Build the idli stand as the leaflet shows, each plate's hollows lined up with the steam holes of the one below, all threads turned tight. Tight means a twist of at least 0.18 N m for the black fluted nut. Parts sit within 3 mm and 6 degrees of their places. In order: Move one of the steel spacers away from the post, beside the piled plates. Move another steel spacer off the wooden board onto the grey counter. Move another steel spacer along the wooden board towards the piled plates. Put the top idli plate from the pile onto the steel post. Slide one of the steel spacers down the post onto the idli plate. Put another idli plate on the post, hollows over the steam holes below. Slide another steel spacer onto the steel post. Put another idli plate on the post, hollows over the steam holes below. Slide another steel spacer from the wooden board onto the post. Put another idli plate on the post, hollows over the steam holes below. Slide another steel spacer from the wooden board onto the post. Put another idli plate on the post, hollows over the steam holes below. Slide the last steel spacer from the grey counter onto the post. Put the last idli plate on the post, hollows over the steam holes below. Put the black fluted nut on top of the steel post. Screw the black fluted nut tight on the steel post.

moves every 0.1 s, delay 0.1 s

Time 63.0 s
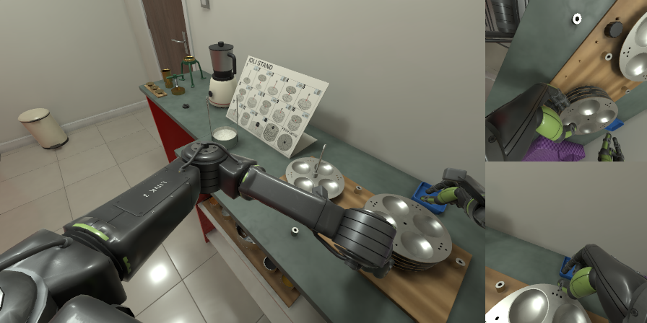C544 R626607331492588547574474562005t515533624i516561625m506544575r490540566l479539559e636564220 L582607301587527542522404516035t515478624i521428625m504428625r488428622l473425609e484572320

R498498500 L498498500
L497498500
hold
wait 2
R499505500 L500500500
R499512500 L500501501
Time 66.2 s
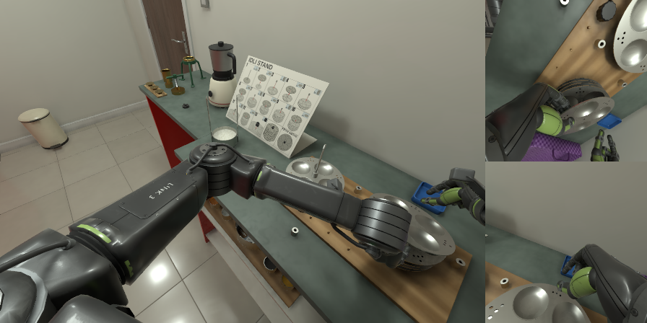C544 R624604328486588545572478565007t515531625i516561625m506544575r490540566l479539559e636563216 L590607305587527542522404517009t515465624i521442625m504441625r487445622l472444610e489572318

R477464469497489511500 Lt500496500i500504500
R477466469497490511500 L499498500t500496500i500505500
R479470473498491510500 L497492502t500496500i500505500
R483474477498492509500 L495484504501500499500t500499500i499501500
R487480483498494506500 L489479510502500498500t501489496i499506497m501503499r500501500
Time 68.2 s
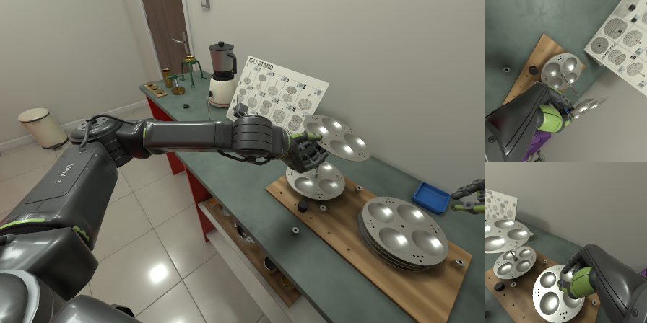C544 R609580306455583532557499582005t515532624i516561625m506544575r490540566l479539559e636554197 L548576349589494545500401487000t517458624i526447625m504445624r487446621l472448610e432562325

L493498506i494518492
hold
hold
hold
L499503499500498498500i501518492
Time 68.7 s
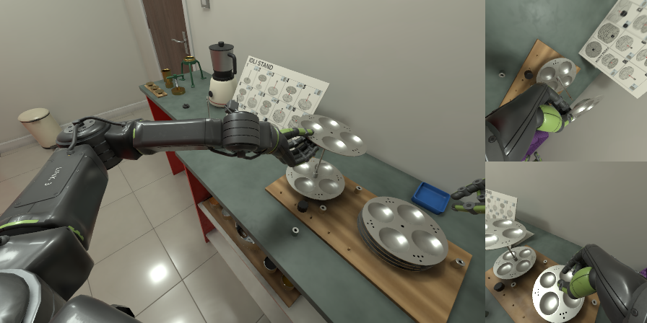C544 R609580306455583532557499582005t515532624i516561625m506544575r490540566l479539559e636554197 L546576352589493545499401486000t515458624i519446626m504446623r488448620l472448610e430562324

L500509498499497496500e502509499
L501514498498495494500e503513499
L502517498498494494500e505517499
R499499499 L501519498498495495500e504519498
L500517499499497497500e502517497
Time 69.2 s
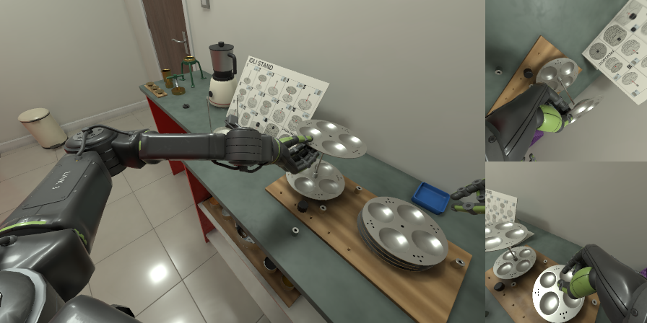C544 R609580306455583532557499582005t515532624i516561625m506544575r490540566l479539559e636554197 L547581352585488551493401488000t514458624i518446626m504446623r488448620l472448610e432568324

L499515499
L498511499
L498507500500500499500
L497503501
hold
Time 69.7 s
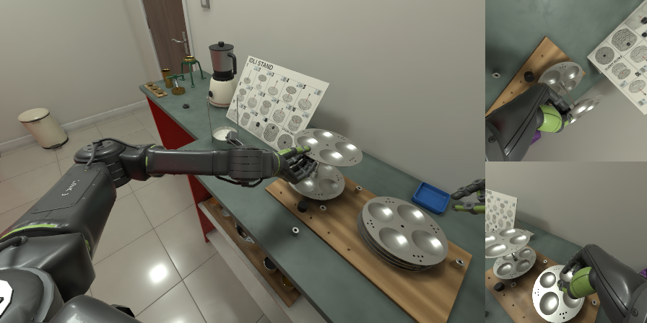C544 R609580306455583532557499582005t515532624i516561625m506544575r490540566l479539559e636554197 L547589352583486554491401489000t514458624i518446626m504446623r488448620l472448610e432574322

L498499498i501519491m500502499r500501500
L500500497
L501500498
L501499500i495516492r501504498
L500499502
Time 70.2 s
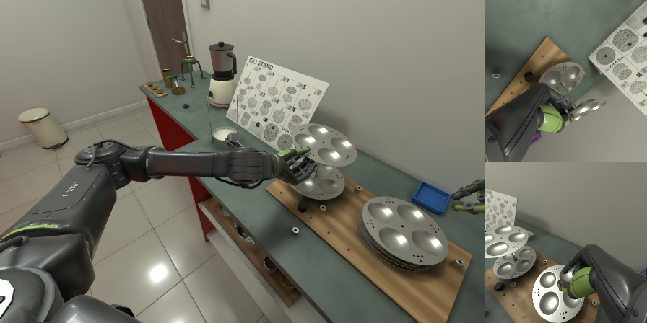C544 R609580306455583532557499582005t515532624i516561625m506544575r490540566l479539559e636554197 L547590351583486554491401489000t517459624i526448625m504445623r487445622l472448610e432575322

L498500501
L497501499
L497504499
L498506499i492516492
L499504499
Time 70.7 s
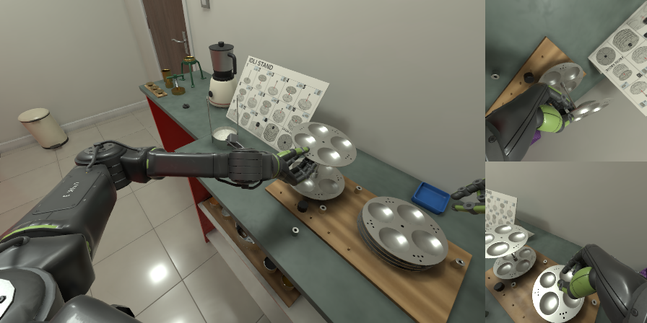C544 R609580306455583532557499582005t515532624i516561625m506544575r490540566l479539559e636554197 L547591352583486554491401489000t517459624i527449625m504445623r488445621l472448610e432576322

L499501499
hold
hold
L499499498
L500499496
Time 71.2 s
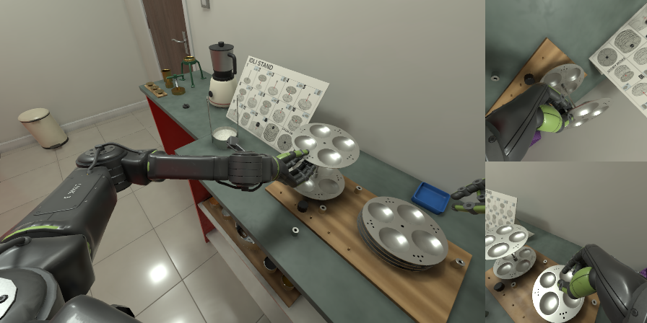C544 R609580306455583532557499582005t515532624i516561625m506544575r490540566l479539559e636554197 L547592352583486554491401489000t516458624i524447625m504445623r488445621l472448610e432577322

L500499496500500500500
L500498497
L499498498
L498498498
L499499498i496519491m500502500
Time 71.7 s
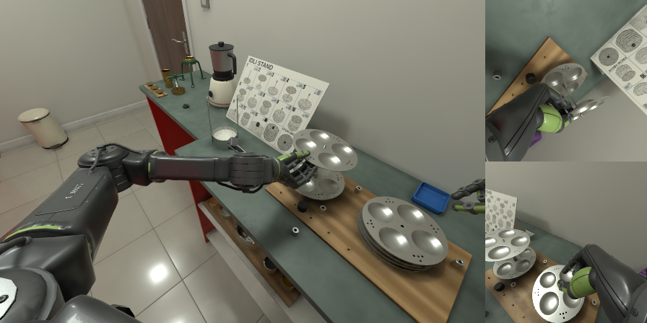C544 R609580306455583532557499582005t515532624i516561625m506544575r490540566l479539559e636554197 L547592350583487554491401489000t516459624i524447625m504445623r488446621l472448610e432577322

L500499498
L500498499
L500498500t505474487i500518492
L499498500
L498499500
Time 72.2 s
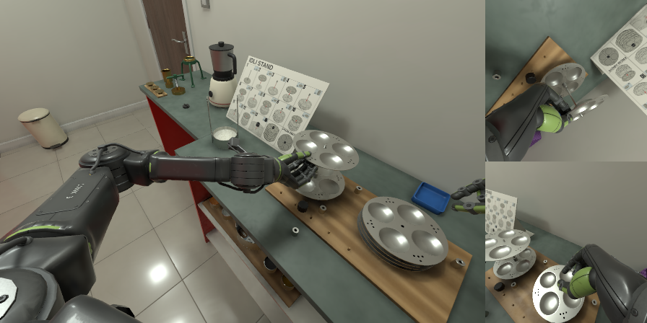C544 R609580306455583532557499582005t515532624i516561625m506544575r490540566l479539559e636554197 L548592350583487554491401489000t513458623i518446625m504445624r488447621l472448610e433577322

L498499499i502517492
hold
hold
hold
R502503497499503500500t500492500i499508500 L498507499500501501500
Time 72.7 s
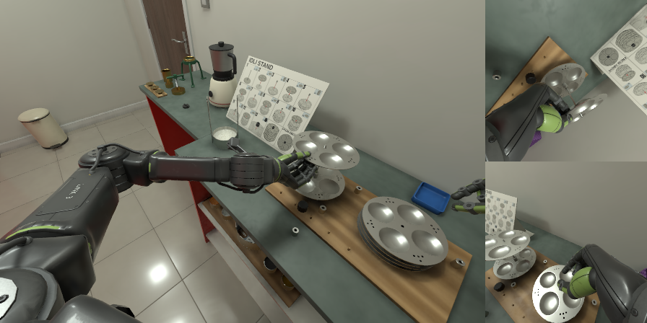C544 R609580306455583532557499582005t515532624i516561625m506544575r490540566l479539559e636554197 L547592350583487554491401489000t513458623i517446625m504445624r488447620l472448610e433577322

R506507493498507500500 L498518501499503501500
R511512490498511499500t500494500 L497528502498504502500e496505497
R515516488498513498500 L497533503497504503500e497503498
R518520486497516498500 L497534503498504503500t506476488i503519491m501503498r500501500
R520522484496518498500 L497531502498504502500
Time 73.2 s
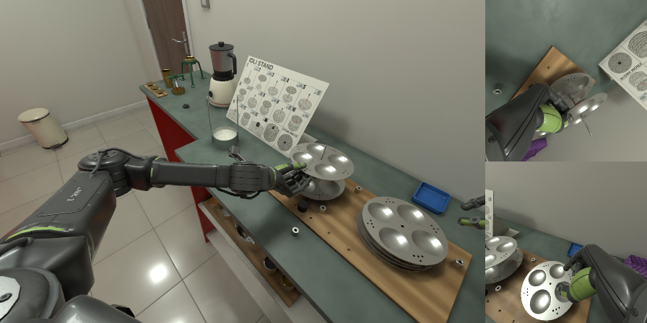C544 R617588302464585537573501569017t515525624i515569625m506544575r490540566l479539559e635554192 L547608352587492549495400493000t514457623i517446625m504445624r488447620l472448610e431580320

R520523484496518498500 L497523501499503502500
R520523484496518497500 L498515500t504481492i502516494m500502499
R520523484496518497500 L499507499t501493498i501505499m500501500
R520522484497519498500 Lt500501500i499499500m500499500r500499500l500499500
R520524485497519498500 Lt500502499i499497499m500497500r500497500l500496500
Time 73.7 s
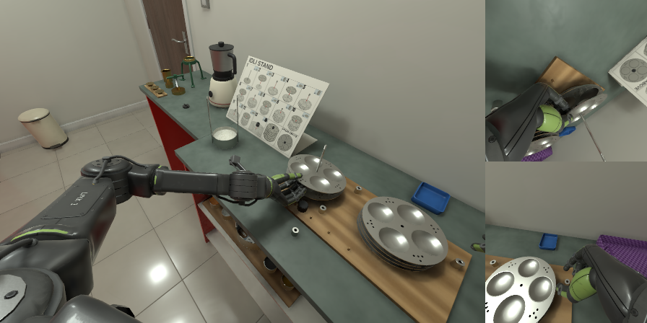C544 R628600294479589541590502543017t515525624i515569625m506544575r490540566l479539559e634554189 L547616352588494547497400494000t515459624i519445626m505445624r488447621l472448610e431583319

R519526487496517498500 Lt500504499i499494500m500495500r500494500l500495500
R514529493497514498500 Lt500509500i500492500m500491501r500491500l500489500
R508530500498510498500 L498499499i502494500m499491501
R502525504499505499500 L494499497t500506501m499492501r500496501
R500517505 L490499493i502500500m499494501l500497500
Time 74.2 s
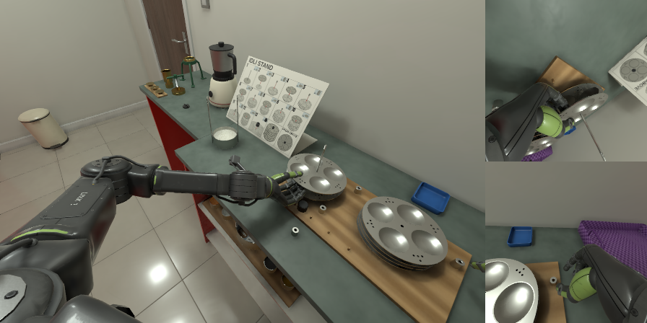C544 R636617291492591540598500518017t515525624i515569625m506544575r490540566l479539559e635557195 L546615351588494547496400494018t514469624i519436625m504434625r488437621l472436610e430583319

R498507503 L487499491
L487499490i501501500
L487499491m500500501
L489498492t500508500i501492500m500497500r500492500l500492500
L489493494499501500500t500509500i500491500r500491500l500491500
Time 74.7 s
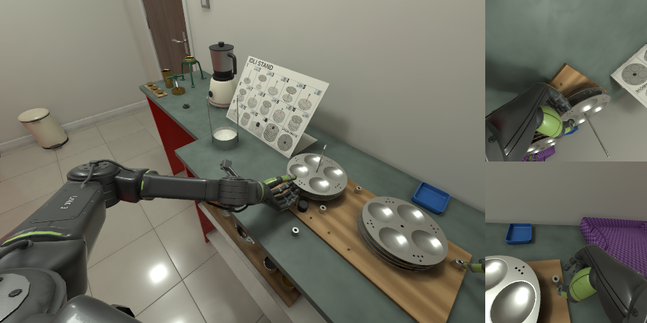C544 R636619292492591540598500518017t515525624i515569625m506544575r490540566l479539559e636558196 L540615347588494547496400494021t515470624i521437625m504431626r488437622l472434610e425584317

L489488496499503501500e489483502
L491484503499507503500
L494481509498511505500
R499499500 L495480515498513506500
L496480518498514507500
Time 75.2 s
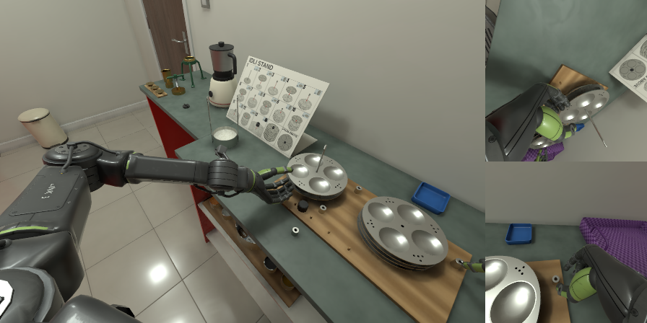C544 R636619292492591540598500518017t515525624i515569625m506544575r490540566l479539559e636558196 L537609348593501536502400497035t514478624i521428625m504428625r488428622l472426610e420572318

L497480519498514507500
L498480518498513507500e507476505
L498481516498513506500
L498483514497513505500
L498485511498511504500
